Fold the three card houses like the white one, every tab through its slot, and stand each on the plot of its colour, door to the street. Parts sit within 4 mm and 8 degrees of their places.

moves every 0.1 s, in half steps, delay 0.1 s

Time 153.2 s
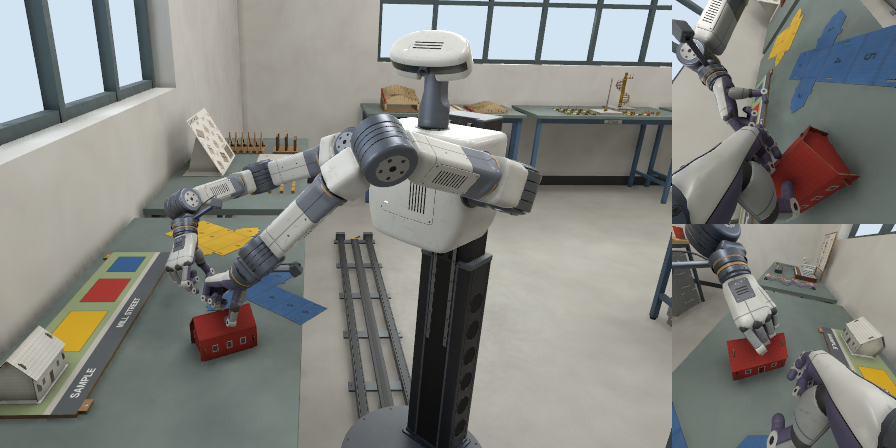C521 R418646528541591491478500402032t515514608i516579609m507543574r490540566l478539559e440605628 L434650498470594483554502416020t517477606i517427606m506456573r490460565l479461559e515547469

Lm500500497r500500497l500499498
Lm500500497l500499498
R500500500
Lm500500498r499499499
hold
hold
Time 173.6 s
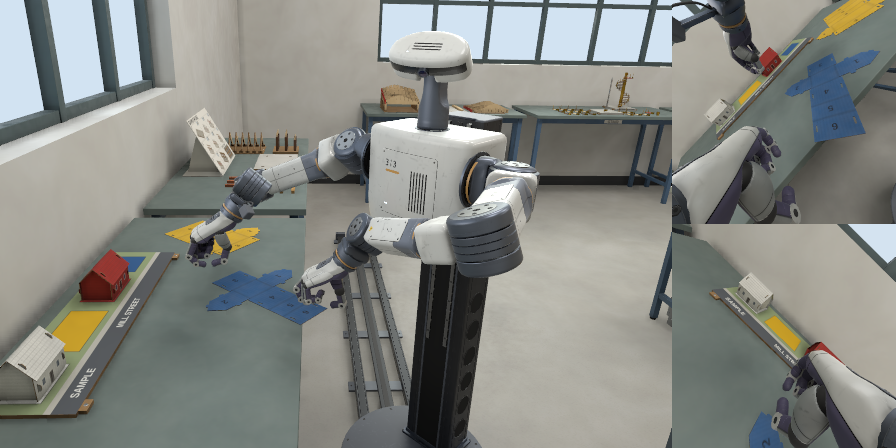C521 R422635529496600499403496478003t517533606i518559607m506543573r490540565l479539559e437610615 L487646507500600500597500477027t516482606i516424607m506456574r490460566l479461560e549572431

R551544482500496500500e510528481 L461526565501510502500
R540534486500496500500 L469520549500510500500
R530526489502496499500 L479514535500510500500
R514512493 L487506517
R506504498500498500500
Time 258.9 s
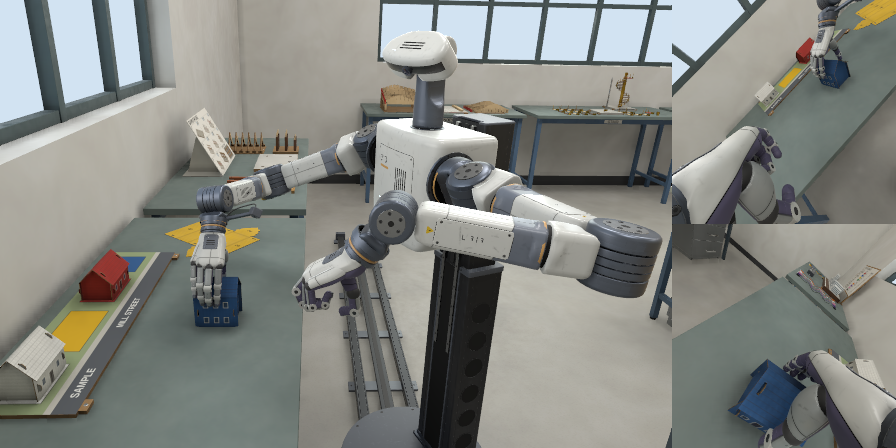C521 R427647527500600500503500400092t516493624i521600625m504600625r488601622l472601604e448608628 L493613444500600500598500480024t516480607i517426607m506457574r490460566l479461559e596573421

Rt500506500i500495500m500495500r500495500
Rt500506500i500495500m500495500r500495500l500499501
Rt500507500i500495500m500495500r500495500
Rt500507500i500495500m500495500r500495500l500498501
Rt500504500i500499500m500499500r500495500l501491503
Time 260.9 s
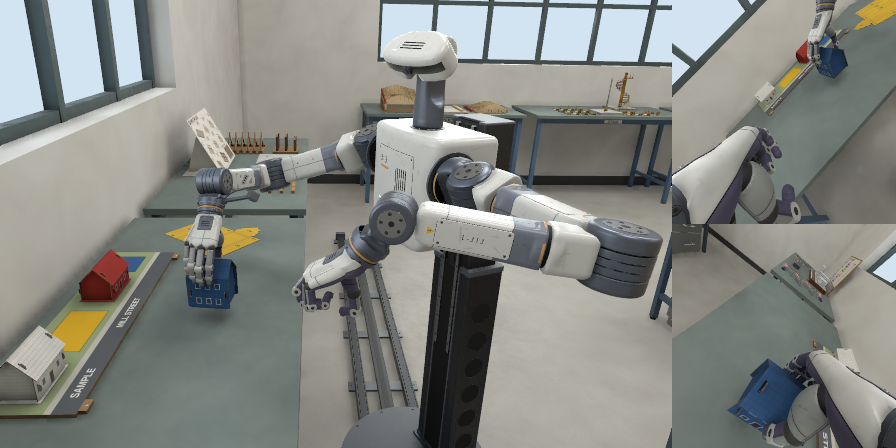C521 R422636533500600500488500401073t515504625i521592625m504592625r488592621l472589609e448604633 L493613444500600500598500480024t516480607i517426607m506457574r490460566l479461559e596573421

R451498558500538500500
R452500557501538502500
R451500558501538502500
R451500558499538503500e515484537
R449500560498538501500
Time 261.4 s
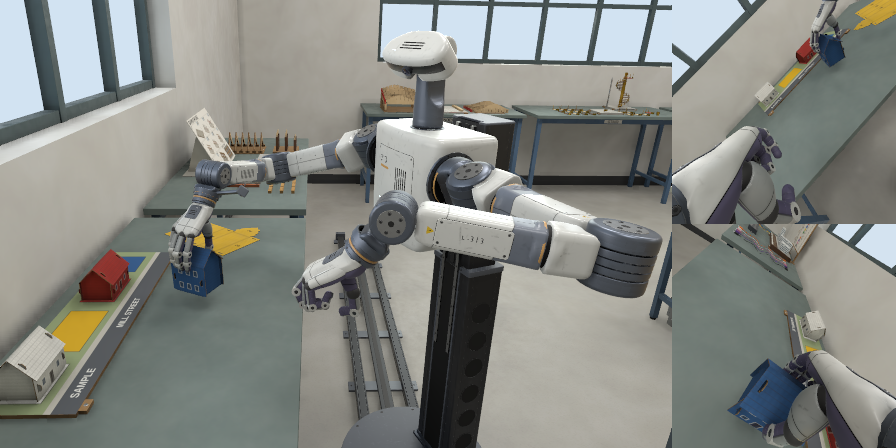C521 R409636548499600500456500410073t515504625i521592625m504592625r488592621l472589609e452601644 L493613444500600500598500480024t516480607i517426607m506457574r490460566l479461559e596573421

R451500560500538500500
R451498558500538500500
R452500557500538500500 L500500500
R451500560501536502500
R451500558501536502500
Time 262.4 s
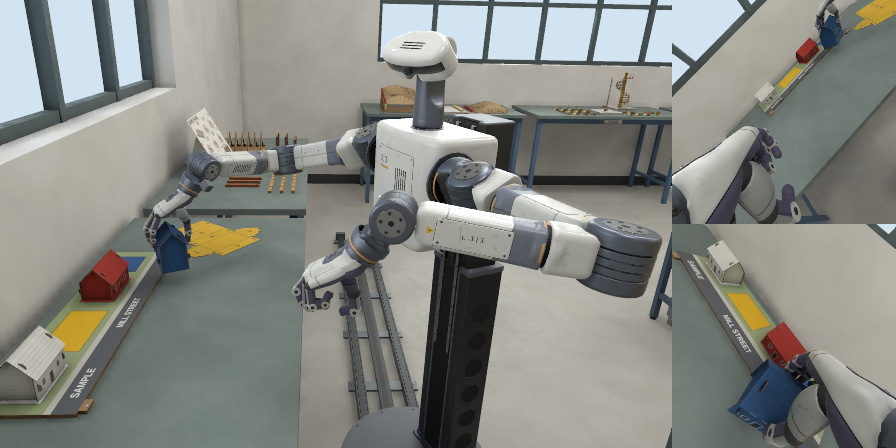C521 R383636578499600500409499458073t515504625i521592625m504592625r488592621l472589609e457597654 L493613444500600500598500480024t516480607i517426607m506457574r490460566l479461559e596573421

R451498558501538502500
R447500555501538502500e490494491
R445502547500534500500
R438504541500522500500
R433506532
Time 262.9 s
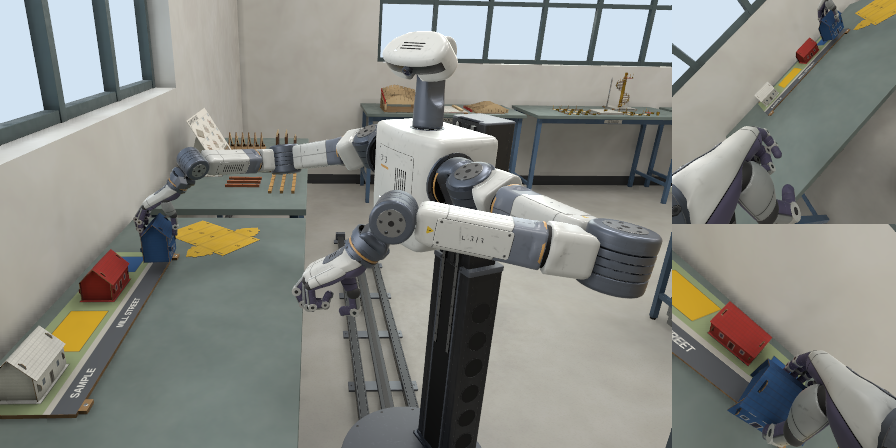C521 R371635592498600500401498487073t515504625i521592625m504592625r488592621l472589609e456597652 L493613444500600500598500480024t516480607i517426607m506457574r490460566l479461559e596573421

R429510521501502502500
R427510511
R431510503 L500500500
R438508499
R452508496
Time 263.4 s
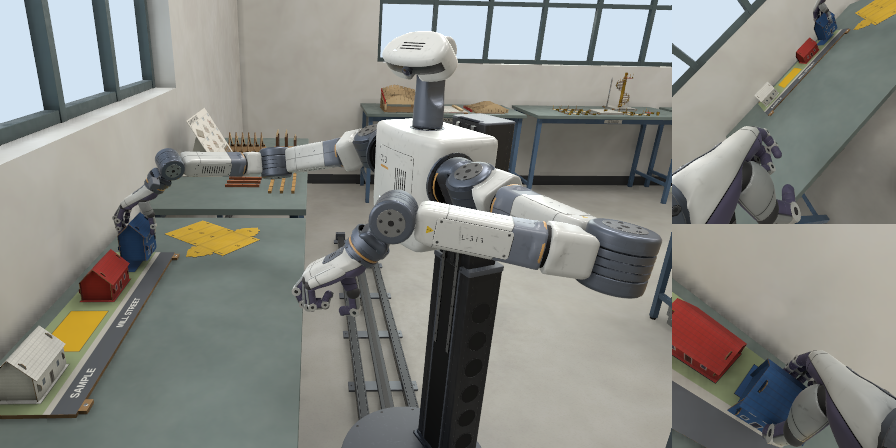C521 R352638598498600500400498494073t515504625i521592625m504592625r488592621l472589609e449597640 L493613444500600500598500480024t516480607i517426607m506457574r490460566l479461559e596573421

R465506498
R480502498
hold
hold
hold
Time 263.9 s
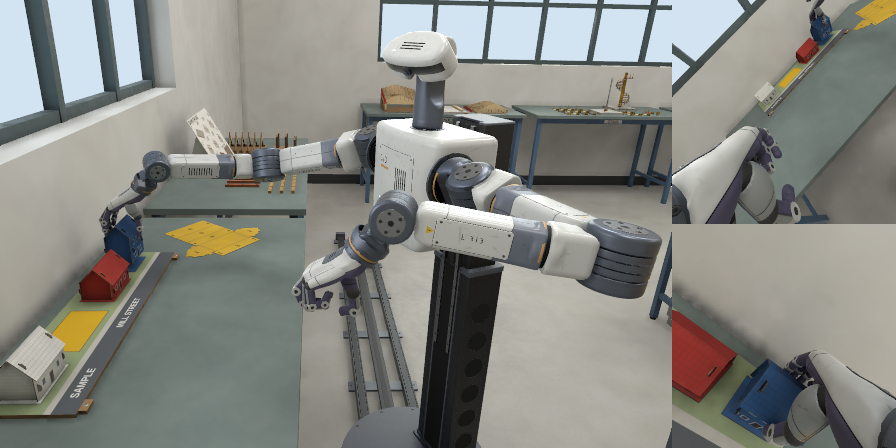C521 R344639597498600500400498494073t515504625i521592625m504592625r488592621l472589609e445596632 L493613444500600500598500480024t516480607i517426607m506457574r490460566l479461559e596573421

hold
R500508500
R502516499501500502500
R502520499
R502520499501500502500
R500516500
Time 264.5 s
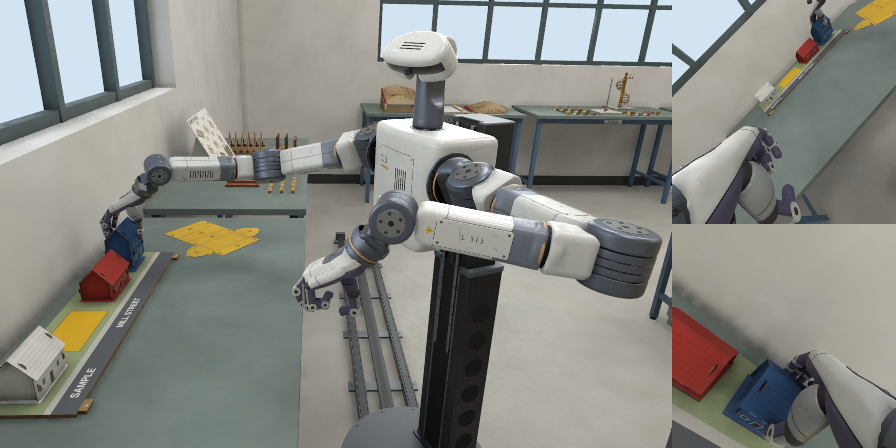C521 R344642597497600500400497494073t515504625i521592625m504592625r488592621l472589609e446598632 L493613444500600500598500480024t516480607i517426607m506457574r490460566l479461559e596573421

R500512500
R500506500
R500504500
hold
hold
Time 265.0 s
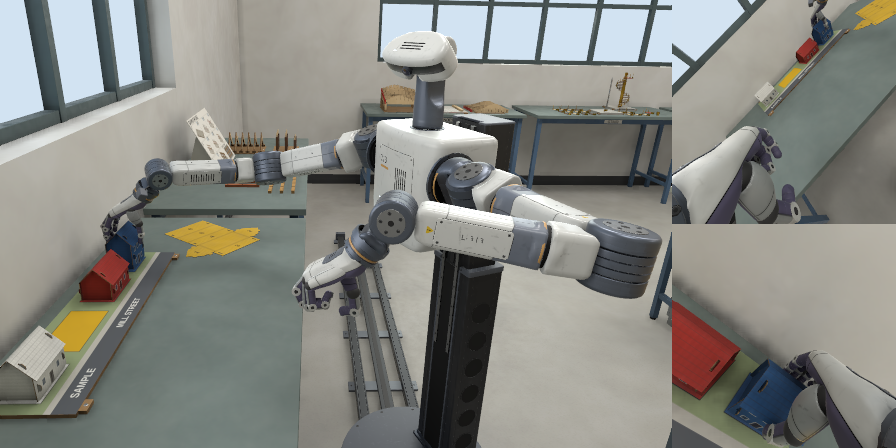C521 R344644597496600501400496494073t515504625i521592625m504592625r488592621l472589609e446599632 L493613444500600500598500480024t516480607i517426607m506457574r490460566l479461559e596573421

hold
R499502498
R499504496
hold
R500502500
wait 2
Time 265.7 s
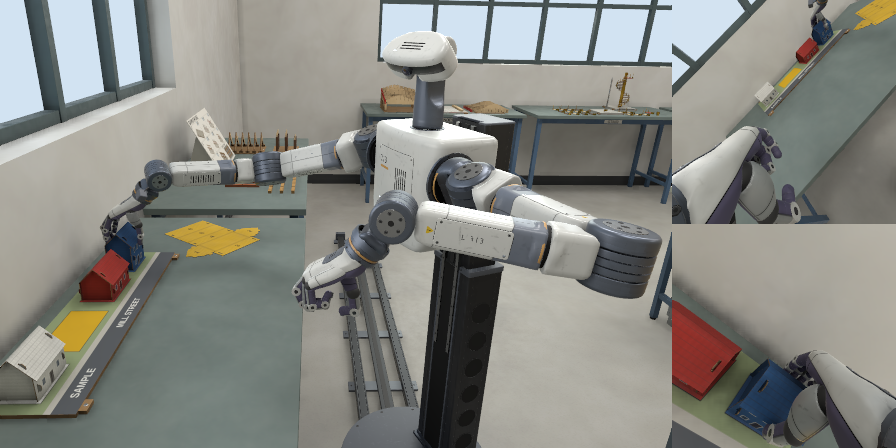C521 R344645597496600501400496494073t515504625i521592625m504592625r488592621l472589609e446599632 L493613444500600500598500480024t516480607i517426607m506457574r490460566l479461559e596573421

R500502500t500506500i500497500m500498500r500499500
R498504501t500499500i500499500m500499500r500500501
Rt500498500i500502500m500502500r500502500l500502500
R500502500t500496500i500504500m500505500r500505500
Rt500490500i500510500m500511500r500510499l500511495
R500498500t500489500i500507501r500509500
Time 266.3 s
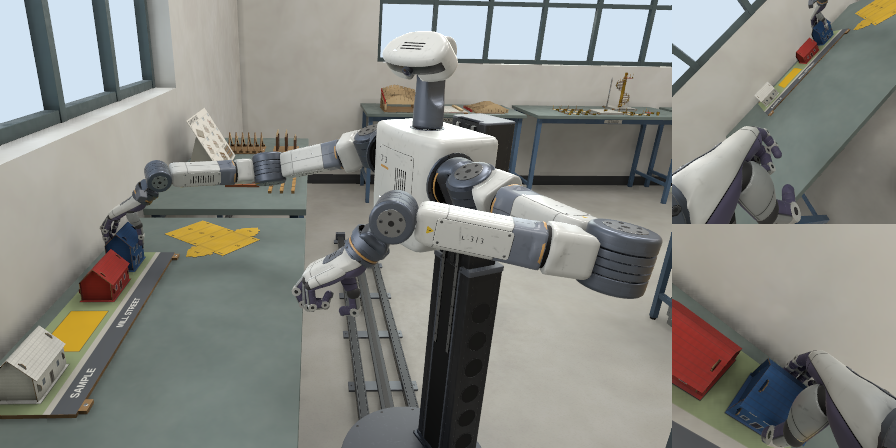C521 R344646597496600501400496494080t515500624i521595625m504596626r488596622l472592608e446599631 L493613444500600500598500480024t516480607i517426607m506457574r490460566l479461559e596573421

R502496499i500504500r500506500l500510495
R502494499i500501500
R503490501l499505498
R501480502
R500462500
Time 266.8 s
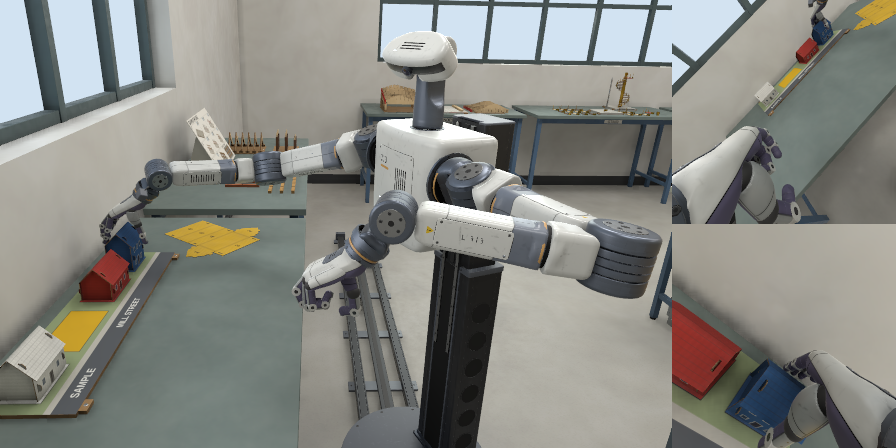C521 R344644597496600501400496494096t515491624i521602625m504603625r488604622l472602604e446599632 L493613444500600500598500480024t516480607i517426607m506457574r490460566l479461559e596573421

R500446500e496476506
R500436500e494468506
R500438500
R499452498
R500468500
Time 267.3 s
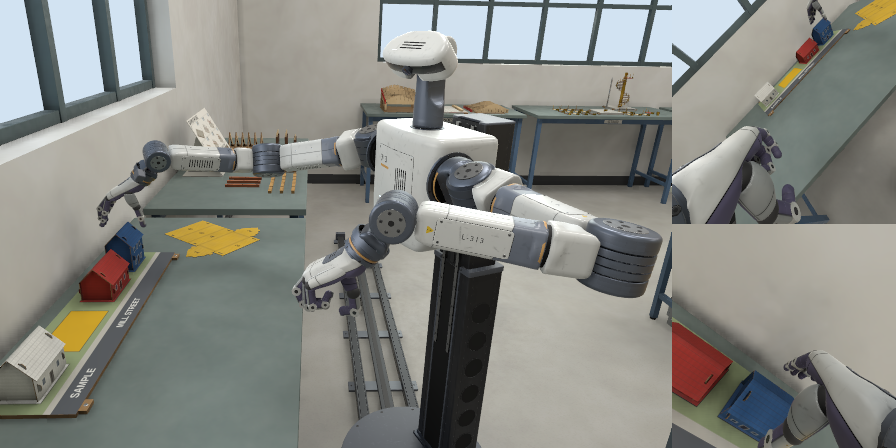C521 R344630597496600500400496494096t515491624i521603625m504603625r488604622l472603603e445593633 L493613444500600500598500480024t516480607i517426607m506457574r490460566l479461559e596573421

R500484500
hold
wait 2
Ri499501500m500493500r500499500
Rt500499500i497502499m500471494r500481500l501492504
Rt500498500i496502499m501448473r501450485l503466505
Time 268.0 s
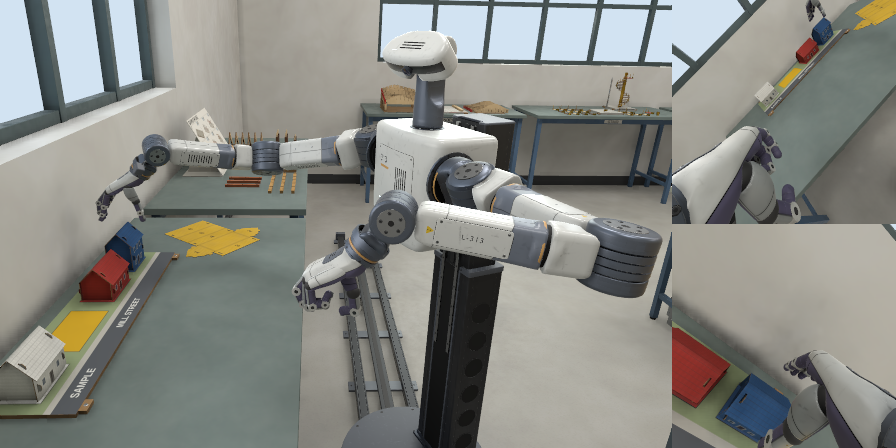C521 R344627597496600501400496494096t515491624i521603625m504602625r488604622l472603603e445592633 L493613444500600500598500480024t516480607i517426607m506457574r490460566l479461559e596573421

Rt500498499i496503498m502451456r502442460l507441486
Rm504472461r502460448l506446457
Rr501485461l505473452
Rt500499500m500498491r501498483l501496471
Rm500499494r500500495l500501493
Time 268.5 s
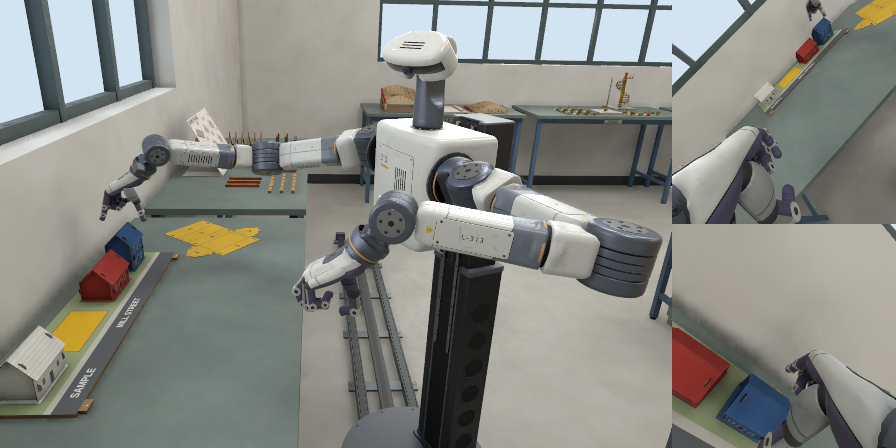C521 R344627597496600501400496494070t515488623i516602625m506545580r490541572l479537570e445592633 L493613444500600500598500480024t516480607i517426607m506457574r490460566l479461559e596573421

Rt500503502i499501500r500500498l500500498
R504500492500494500500t500502501i499503499l500500498 L494506508500490500500t501489500i501511501
R510498480500482500500 L484516521500474500500
R517496464499472498500 L471530538500464500500i501511501
R521494452501468497500 L459540551500460500500t501494500
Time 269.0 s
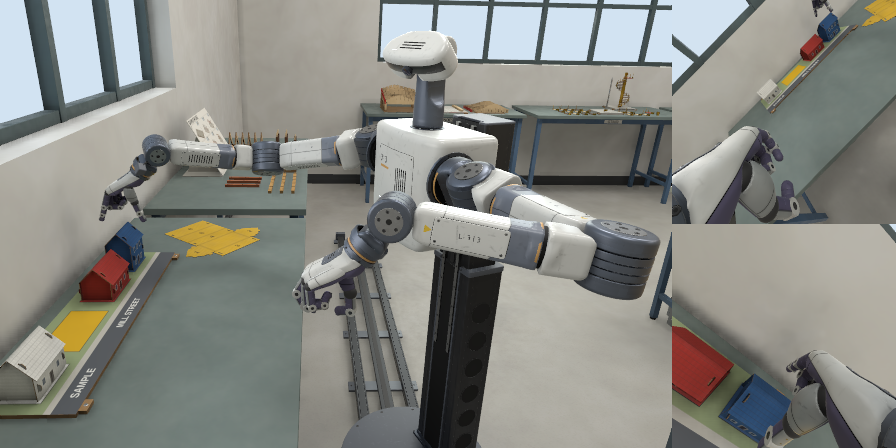C521 R345627595496600500401496489069t515490624i515604624m506544574r490540567l479539560e445592634 L491615446500600500599500488013t517473607i517434608m506457574r490460566l479461559e594574420

R525494444501470497500 L452546557501460502500t500504499i500502498e413548482
R528494441499470498500 L451548560499460503500t500503500i500501500e398554488
R529494443499470498500 L453546559499460503500t500501500e388558495
R527494446500470500500 L453544559499460503500t500497500
R527494444500470500500 L451544558499460503500t500496500
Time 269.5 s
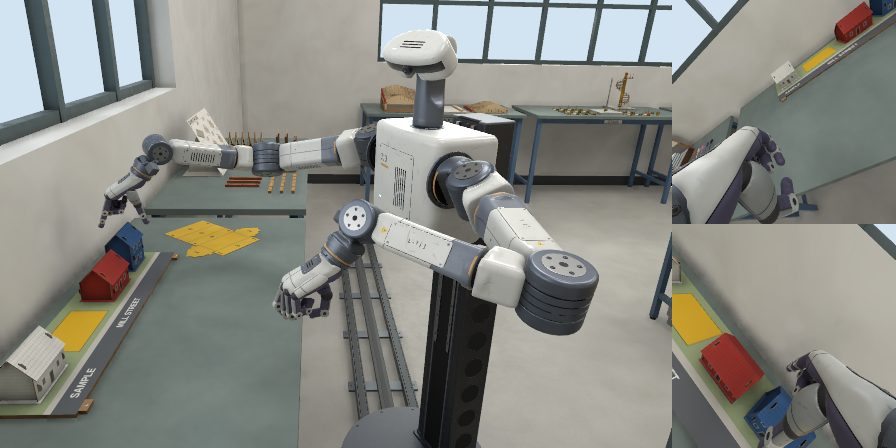C521 R352625582498600500407498462069t515490624i515604624m506544574r490540566l479539560e445593633 L480626460499600499597501523009t517472607i518438608m506457574r490460566l479461559e571587416

R526494442499468498500 L451546560499460503500t500498499i500503498
R527494444499468498500 L453546559498460501500t500499500i500501499
R527492444499470498500 L454546561498460501500t500499500
R526494448499470498500 L457544558499460503500i500499500
R523494451501470497500 L461540552499462503500
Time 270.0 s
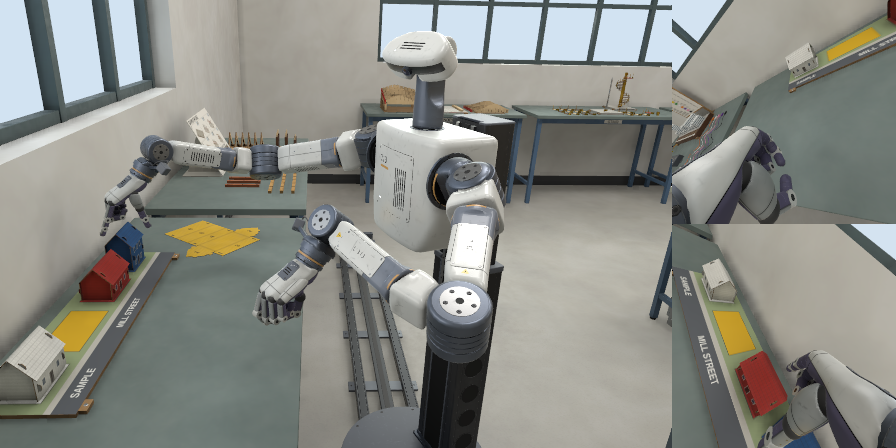C521 R359624567499600500421499438069t515490624i515604624m506544574r490540566l479539560e443594629 L468638475498600498583503555005t517468606i518440607m506457574r490460566l479461559e540604425

R519494459501470497500 L466532542501462502500e425536558
R515496469499470498500 L473526533500460500500e437528554
R508498482500478500500 L486516520498470501500
R504498492500490500500 L495506510
hold
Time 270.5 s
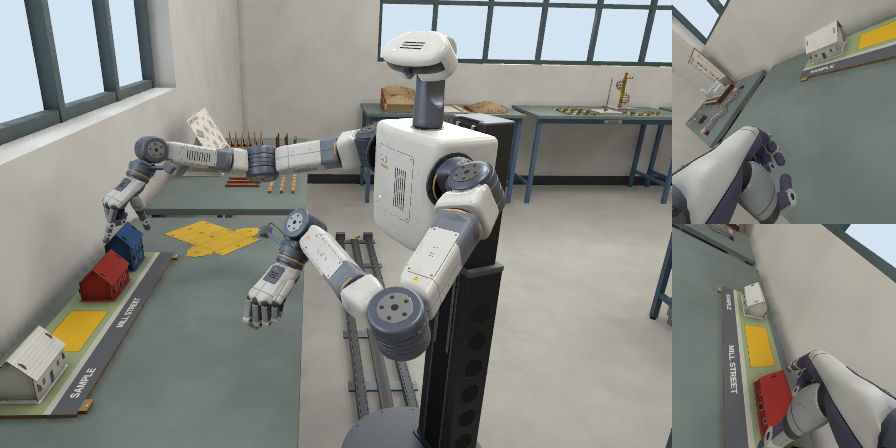C521 R363623558500600500439500421069t515490624i515604624m506544574r490540566l479539560e442593623 L460645485498600497561504579004t517467606i518439607m506457574r490460566l479461559e522613439

hold
hold
hold
B498496500
L500500500 B495488500
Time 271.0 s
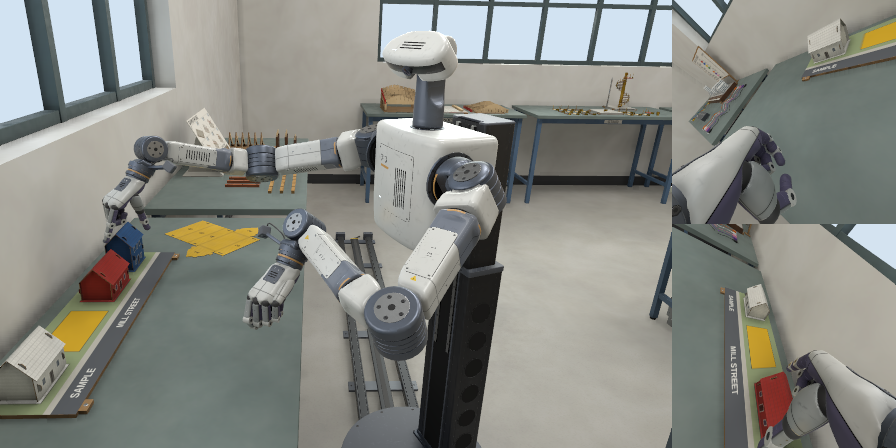C521 R363622557500600500440500420069t515490624i515604624m506544574r490540566l479539560e442593623 L460646485498600496560504580004t517467606i518439607m506457574r490460566l479461559e522614439

R501500504 B493480500
B490472500
B487465500
B484458501
B482453501
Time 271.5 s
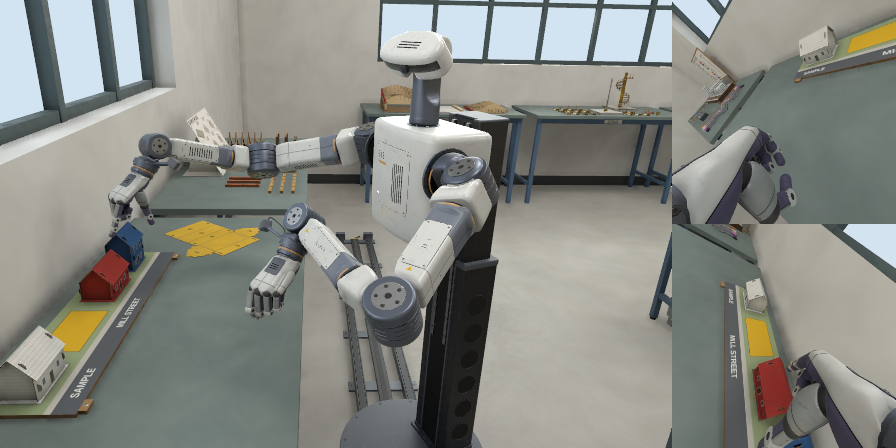C521 R363623570500600500440500420069t515490624i515604624m506544574r490540566l479539560e441593635 L459646497498600497560504580004t517467606i518439607m506457574r490460566l479461559e521614452

B480447501
B478442501
B477439501
B476436500
B475434500
